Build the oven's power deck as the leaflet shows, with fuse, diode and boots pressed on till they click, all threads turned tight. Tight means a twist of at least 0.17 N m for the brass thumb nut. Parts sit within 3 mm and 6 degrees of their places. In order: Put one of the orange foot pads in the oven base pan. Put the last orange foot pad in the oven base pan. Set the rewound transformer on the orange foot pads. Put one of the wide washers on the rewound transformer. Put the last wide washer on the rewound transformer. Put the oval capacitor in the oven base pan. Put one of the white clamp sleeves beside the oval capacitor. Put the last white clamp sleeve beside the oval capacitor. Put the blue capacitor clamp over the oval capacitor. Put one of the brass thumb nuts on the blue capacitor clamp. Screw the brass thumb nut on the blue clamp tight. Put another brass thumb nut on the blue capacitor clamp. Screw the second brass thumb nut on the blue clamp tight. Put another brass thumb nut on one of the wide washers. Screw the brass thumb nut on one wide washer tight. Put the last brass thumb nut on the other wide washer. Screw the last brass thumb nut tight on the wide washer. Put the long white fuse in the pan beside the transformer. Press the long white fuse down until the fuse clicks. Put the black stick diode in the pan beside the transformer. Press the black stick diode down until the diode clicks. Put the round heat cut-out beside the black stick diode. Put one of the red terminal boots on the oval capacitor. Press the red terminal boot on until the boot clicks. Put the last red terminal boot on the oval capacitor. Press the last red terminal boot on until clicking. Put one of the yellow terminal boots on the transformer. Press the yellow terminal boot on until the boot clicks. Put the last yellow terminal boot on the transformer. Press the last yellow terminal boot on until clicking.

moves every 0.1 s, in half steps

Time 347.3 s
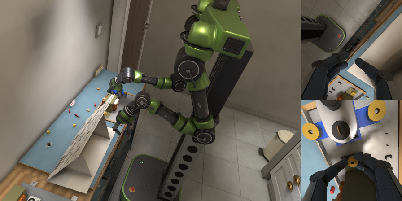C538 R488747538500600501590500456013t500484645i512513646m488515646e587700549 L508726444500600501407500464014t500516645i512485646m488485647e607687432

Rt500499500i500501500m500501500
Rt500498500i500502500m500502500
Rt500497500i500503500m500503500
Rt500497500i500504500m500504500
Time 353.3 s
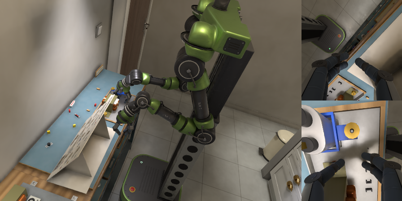C538 R501747537502600507597500476036t500476644i512530646m488530646e599699552 L508725444500600501407500464014t500516645i512485646m488485647e607687432

R480500470474500506500t500494501
R474500472472500506500t500493501
R468500474474500506500t500493501
R460500476480500506500t500489502
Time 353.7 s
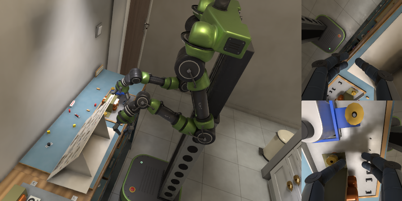C538 R498747533499600494597499476034t500479643i512530646m488530646e598699551 L508725444500600501407500464014t500516645i512485646m488485647e607687432

R452500494t500487503
R450502512496500502500t500484503
R470502528508500498500t500483503
R498502534520500494500t500488501
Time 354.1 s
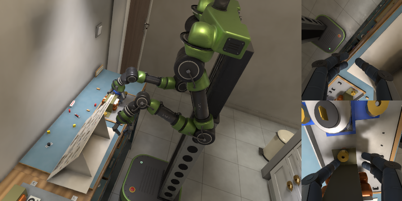C538 R491747533498600491597499476047t500465646i512530646m488530646e593700550 L508726444500600501407500464014t500516645i512485646m488485647e607687432

R520500532526500494500t500500499
R530498528528500494500t500506499
R534498526524500494500t500507499
R540500520520500494500t500507499
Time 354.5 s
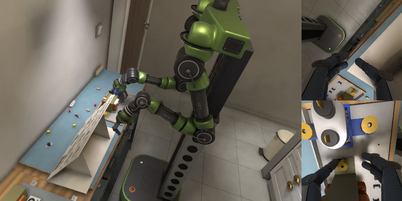C538 R494747538502600506597500476051t500462646i512530646m488530646e594700550 L508726444500600501407500464014t500516645i512485646m488485647e607687432

R546500506512500496500t500509499
R546500488504500498500t500511499
R526498474490500502500t500510499
R502498468480500506500
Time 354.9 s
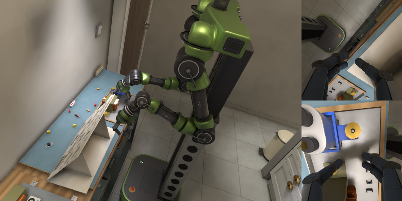C538 R500747537503600507597499476040t500472645i512530646m488530646e598699552 L508725445500600501407500464014t500516645i512485646m488485647e607687432

R482498470474500508500t500501500
R474500472472500508500t500497500
R468500474476500506500t500493501
R460500476480498506500t500490502
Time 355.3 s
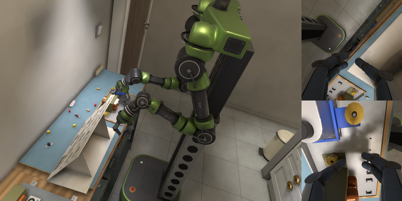C538 R498747533499600494597499475034t500479643i512530646m488530646e599699551 L508725444500600501407500464014t500516645i512485646m488485647e607687432

R452500494t500487503
R450502512496500502500t500485503
R472502528508500498500t500484503
R498502534520500494500t500488501
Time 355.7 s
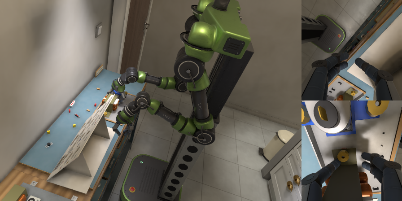C538 R491747533498600492597500476048t500464646i512530646m488530646e594700550 L508726444500600501407500464014t500516645i512485646m488485647e607687432

R520500532526500492500t500499500
R528498528528500492500t500505499
R534498524524500494500t500507499
R540500520518500496500t500508499
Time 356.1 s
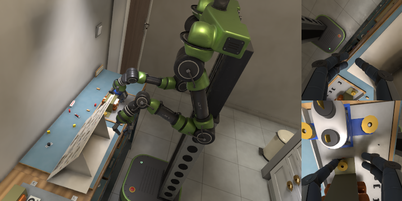C538 R494747538502600506597500476051t500462646i512530646m488530646e594700550 L508726444500600501407500464014t500516645i512485646m488485647e607687432

R548500506t500509499
R548500488t500511499
R526498474492500502500t500510499
R500498468482500504500t500507499
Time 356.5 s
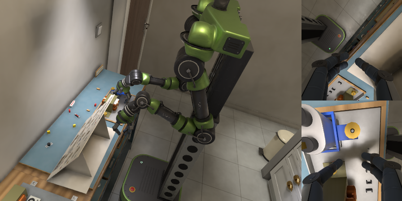C538 R500747537502600508597500476040t500472645i512530646m488530646e599699552 L508725445500600501407500464014t500516645i512485646m488485647e607687432

R482500470474500506500t500499500
R474500472472500506500t500497500
R468500474474500506500t500493501
R458500476480500506500t500490502
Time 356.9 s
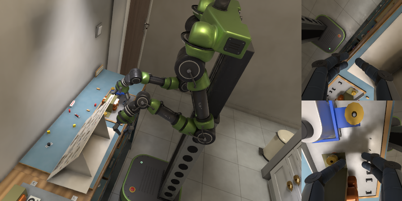C538 R498747533499600494597499475034t500478643i512530646m488530646e598699551 L508725444500600501407500464014t500516645i512485646m488485647e607687432

R452502494t500487502
R450502512496500502500t500485503
R472502528508500498500t500484503
R498500532518500496500t500489502
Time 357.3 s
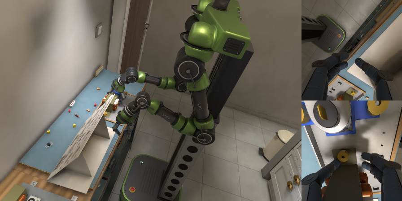C538 R491747533499600492597499476049t500464646i512530646m488530646e593700550 L508726444500600501407500464014t500516645i512485646m488485647e607687432

R514500524518500496500t500499500
Rt500505499
Rt500507499
Rt500507499
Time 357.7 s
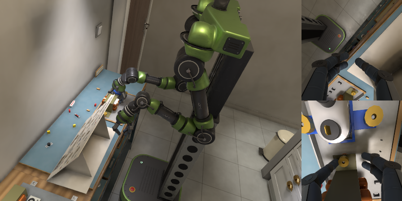C538 R492747536500600499597500476050t500463646i512530646m488530646e593700550 L508725444500600501407500464014t500516645i512485646m488485647e607687432

Rt500508499
Rt500509499
R506498502502500498500t500510498
R514498510508500496500t500510498
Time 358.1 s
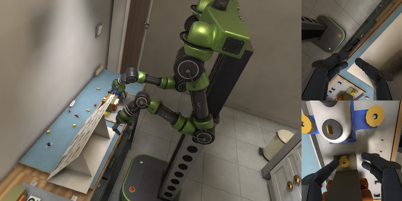C538 R492747536500600500597500476048t500465646i512530646m488530646e593700550 L508726444500600501407500464014t500516645i512485646m488485647e607687432

R522500516516500494500t500511498
R534500522518500494500
R544500520516500496500t500513498
R552500504
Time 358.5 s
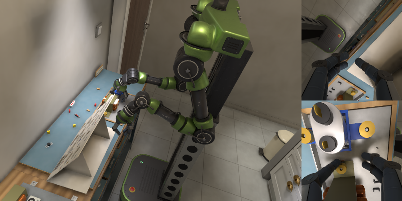C538 R496747540503600508597499475044t500468645i512530646m488530646e595699551 L508726445500600501407500464014t500516645i512485646m488485647e607687432

R548498486502500500500t500513498
R524498474492500502500
R498498470482500504500t500496501
R480500472474500506500t500492501
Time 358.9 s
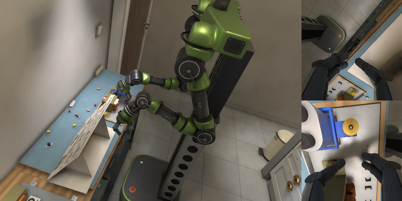C538 R500747536502600504597499476037t500475645i512530646m488530646e599699552 L508725444500600501407500464014t500516645i512485646m488485647e607687432

R474500474472500506500
R468500474476500506500t500493501
R460500476480500506500t500490502
R452502492t500487503
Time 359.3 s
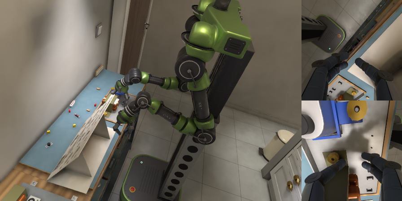C538 R496747532499600492597499475034t500478643i512530646m488530646e598699551 L509725444500600501407500464014t500516645i512485646m488485647e607687432

R450502512496500502500t500485503
R472502528508500498500t500483503
R498502536520500494500t500487502
R520500532526500494500t500499500
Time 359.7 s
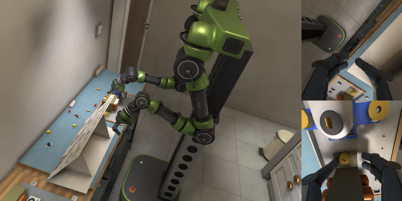C538 R492747535500600496597499476051t500462647i512530646m488530646e593700550 L508726444500600501407500464014t500516645i512485646m488485647e607687432

R530498528528500494500t500505499
R534498524524500494500t500507499
R540498522520500494500t500508499
R546500506t500510499
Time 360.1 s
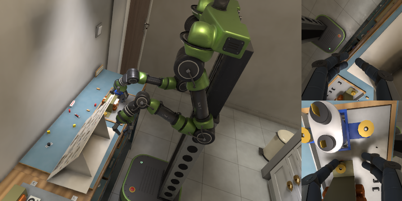C538 R496747539503600508597499475049t500463646i512530646m488530646e595699551 L508726444500600501407500464014t500516645i512485646m488485647e607687432

R546500488504500498500t500511498
R526498474490500502500
R500498470480500506500t500504499
R482498472474500508500t500498500
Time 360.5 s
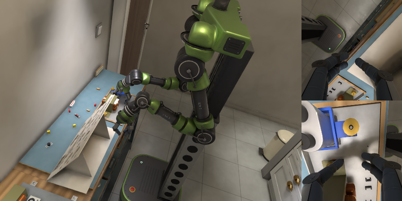C538 R500747536502600504597499475039t500473644i512530646m488530646e599699552 L508725444500600501407500464014t500516645i512485646m488485647e607687432

R474500474472500508500t500497501
R468500474476500506500t500494501
R460500476480500506500t500491502
R452502492t500488503
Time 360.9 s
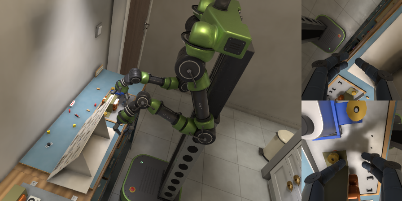C538 R496747532498600492597499475034t500478643i512530646m488530646e598699551 L509725444500600501407500464014t500516645i512485646m488485647e607687432

R450502510496498502500t500485503
R470502528508500498500t500484503
R496502536520500494500t500484503
R518500534526500492500t500494501
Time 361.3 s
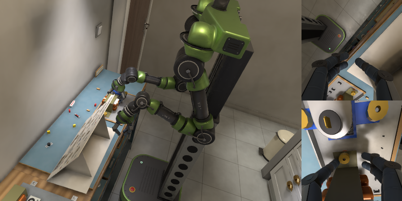C538 R492747535500600496597499475050t500462647i512530646m488530646e593700550 L508726444500600501407500464014t500516645i512485646m488485647e607687432

R528498528528500492500t500503499
R534498526524500494500t500507499
R540500522520500496500t500508499
R546500506t500510499
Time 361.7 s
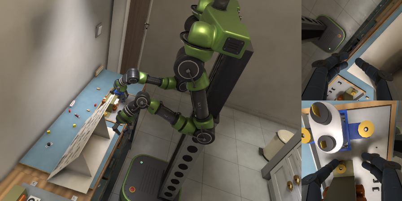C538 R496747539503600508597499475049t500464646i512530646m488530646e595699551 L508726444500600501407500464014t500516645i512485646m488485647e607687432

R546500488504500498500t500511498
R524498474490500502500
R500498470480500504500
R482498472474500506500t500498500
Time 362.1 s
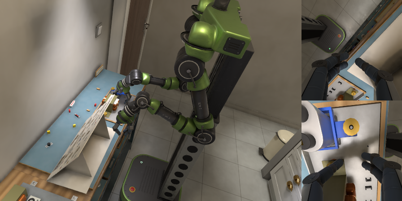C538 R500747536502600504597499475039t500473644i512530646m488530646e599699552 L508725444500600501407500464014t500516645i512485646m488485647e607687432

R474500474472500508500t500497501
R468500474476500506500t500494501
R460502474480500506500t500491502
R452502490t500488503
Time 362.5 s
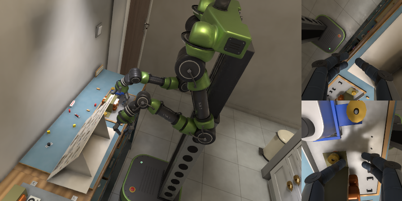C538 R496747532499600492597499475034t500479643i512530646m488530646e598699551 L509725444500600501407500464014t500516645i512485646m488485647e607687432

R450502508496498502500t500485504
R470502526508498498500t500483504
R492502534518500496500t500479504
R506504532518500494500t500480502
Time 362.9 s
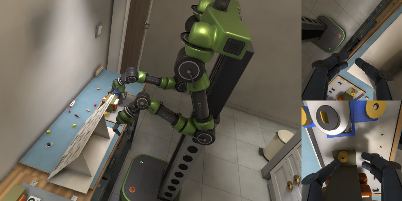C538 R492747534499600495597499476049t500463647i512530646m488530646e593700550 L508726444500600501407500464014t500516645i512485646m488485647e607687431

hold
Rt500504499
Rt500509499
Rt500510499
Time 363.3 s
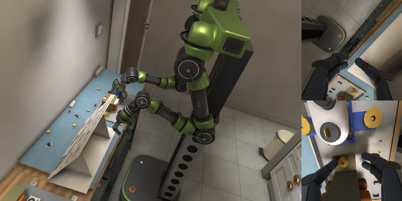C538 R493747536501600499597499476051t500462646i512530646m488530646e593700550 L508725445500600501407500464014t500516645i512485646m488485647e607687432

Rt500508499
Rt500509499
Rt500510499
R506498502504500500500t500510499
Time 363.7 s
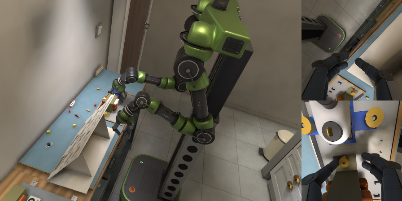C538 R492747536501600499597499476049t500464646i512530646m488530646e593700550 L508726445500600501407500464014t500516645i512485646m488485647e607687432

R512500508512500498500t500511498
R522500514518500498500t500511498
R534500518518500496500t500512498
R544500516514502496500t500513498
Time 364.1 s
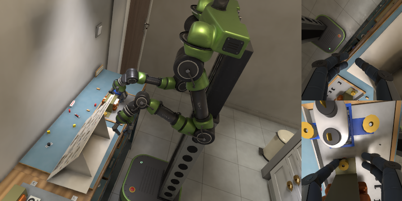C538 R494747539501600507597500476048t500464646i512530646m488530646e594700550 L508726444500600501407500464014t500516645i512485646m488485647e607687432

R554500502t500514498
R546500484500500500500t500515497
R520498470488498504500t500509498
R492500468480500506500t500496501
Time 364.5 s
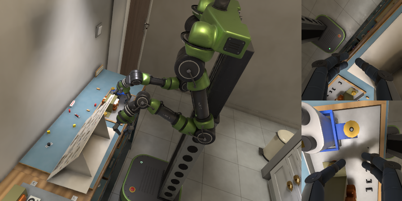C538 R500747537501600507597500475034t500478643i512530646m488530646e599699552 L508725444500600501407500464014t500516645i512485646m488485647e607687432

R478500470474500506500t500492502
R472500474474500506500t500491502
R466500474476500506500
R458500482482500506500t500489502
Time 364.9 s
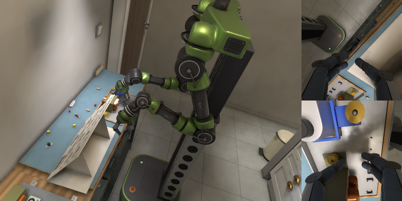C538 R497747532498600494597500475034t500479644i512530646m488530646e598699551 L509725445500600501407500464014t500516645i512485646m488485647e607687432

R450500498t500486502
R450502512t500484502
R464504518t500484502
R478502516500500498500t500485502
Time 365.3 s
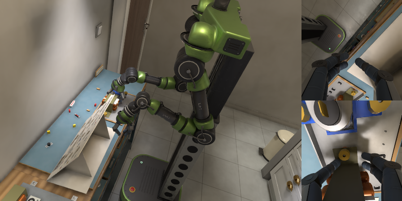C538 R490747533497599490597500475049t500464646i512530646m488530646e593700550 L508726444500600501407500464014t500516645i512485646m488485647e607687432

R494500508t500499500
Rt500506500
hold
Rt500505500
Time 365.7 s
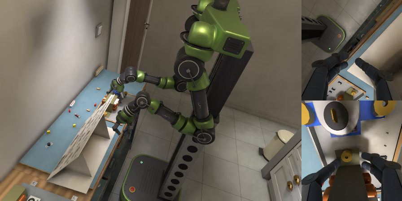C538 R490747533498600491597500475045t500467646i512530646m488530646e592700550 L508725444500600501407500464014t500516645i512485646m488485647e607687432

hold
Rt500503499i500498500m500498500
R496500508506488500500t500506499i500495500m500495500
R492502514512474500500t500505500
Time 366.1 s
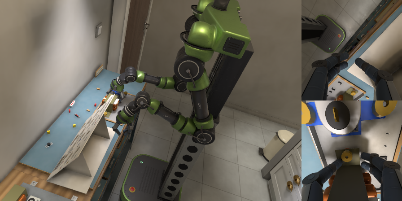C538 R489747534498600492597500477038t500472645i512527646m488527646e592700550 L508726444500600501407500464014t500516645i512485646m488485647e607687432

R488502520516464500500t500504500i500496500m500495500
R488502520516464498500t500504500i500496500m500495500
R492502516512474498500t500505500i500496500
Ri500496500m500495500
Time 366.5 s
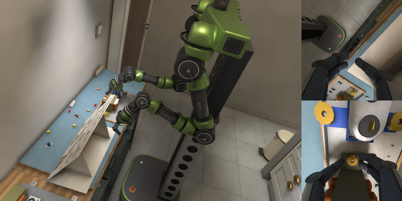C538 R487748537500600499600500494028t500477645i512522646m488522646e590700549 L508726444500600501407500464014t500516645i512485646m488485647e607687432

R500500504502492500500t500504500i500496500m500496500
Rt500504500i500496500m500496500
Rt500504500i500496500m500495500
Rt500504500i500496500
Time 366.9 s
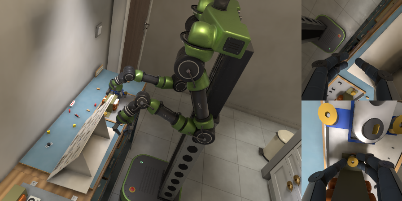C538 R487748537500600500600500497019t500481645i512518646m488517647e590700549 L508725444500600501407500464014t500516645i512485646m488485647e607687432

Rt500504500i500496500m500495500
Rt500504500i500495500m500501500
Rt500504499i500497499m500496499
Rt500519491i500485494m500484494
Rt500531481i500475487m500473487
Rt500528484i500477489m500477489
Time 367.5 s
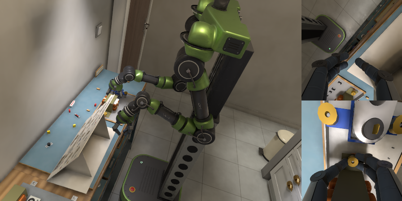C538 R487748537500600500600500497013t500485645i512516646m488515646e590700549 L508726444500600501407500464014t500516645i512485646m488485647e607687432

Ri500477489
R502498500500502500500t500527485i500476489m500478490
R502498502500524500500i500475489
R502498502500550500500t500528484i500475488m500477489
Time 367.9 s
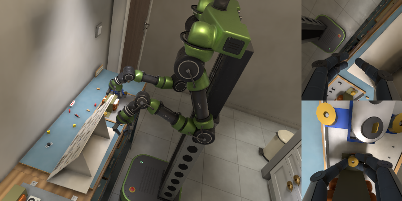C538 R487748537500600500600500492012t500486644i512516646m488514646e590700549 L508726444500600501407500464014t500516645i512485646m488485647e607687432

R502498502500566502500t500529483i500474488
R502498502500570502500t500532480i500472486m500473486
R502498502502554502500t500535477i500469484m500471485
hold
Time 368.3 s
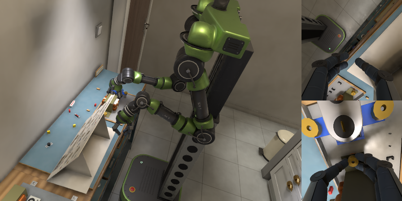C538 R487748537500600500592500460011t500486644i512516646m488513646e588700549 L508726444500600501407500464014t500516645i512485646m488485647e607687432

hold
Rt500534478
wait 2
Rt500530482i500473487m500475488
Rt500514494i500488496m500489496
Rt500499500i500501500m500501500
Rt500498500i500502500m500502500
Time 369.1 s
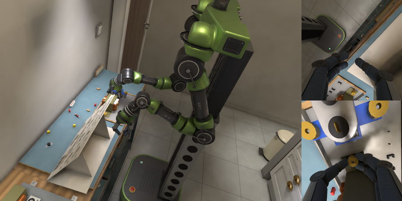C538 R487748537500600500590500457013t500485644i512516646m488514646e587700549 L508726444500600501407500464014t500516645i512485646m488485647e607687432

Rt500498500i500503500m500502500
Rt500497500i500503500m500503500
Rt500494500i500505500m500507500
Rt500494501i500506500m500508500
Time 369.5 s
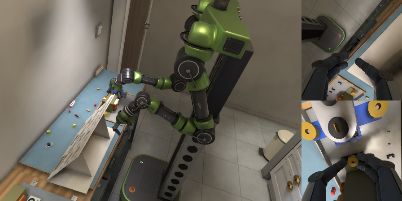C538 R487748537500600500590500456021t500481644i512520646m488518646e587700549 L508726444500600501407500464014t500516645i512485646m488485647e607687432

Ri500504500
Rm500502500
hold
hold
R502500500498480500500t500502500i500499500
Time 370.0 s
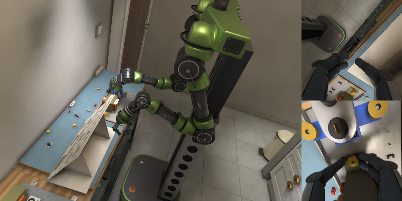C538 R487748537500600500590501456030t500477645i512524646m488523646e587700549 L508726444500600501407500464014t500516645i512485646m488485647e607687432

R502498500498462500500t500507498i500495499m500495499
R502498500500450500500t500512496i500491498m500491498
R502500500500452500500t500516493i500487496m500487496
R502500500500466502500t500525487i500479492m500479492
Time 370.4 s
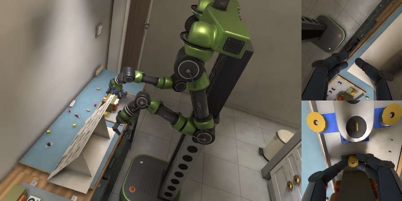C538 R487748537500600500598500479014t500485643i512517645m488516645e589700549 L508726444500600501407500464014t500516645i512485646m488485647e607687432

Rt500532480i500474488m500474488
Rt500531481
Rt500531481i500475488m500475488
hold
R502498498500504500500t500531481i500476489
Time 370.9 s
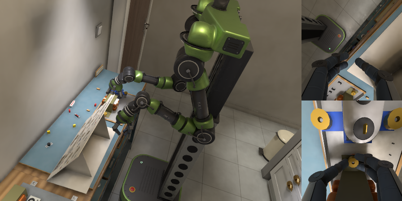C538 R487748537500600500599500484012t500486642i512515644m488515644e590700549 L508726445500600501407500464014t500516645i512485646m488485647e607687432

R502498498500522500500
R502498500500544500500
R502498500500558500500
R502498500500558500500
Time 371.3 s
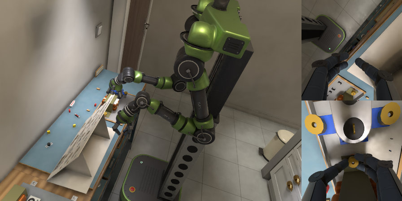C538 R487748538500600500595500469012t500486642i512514644m488516644e588700549 L508725445500600501407500464014t500516645i512485646m488485647e607687432

R502498498500542502500
R502498500500526502500
R502498500
hold
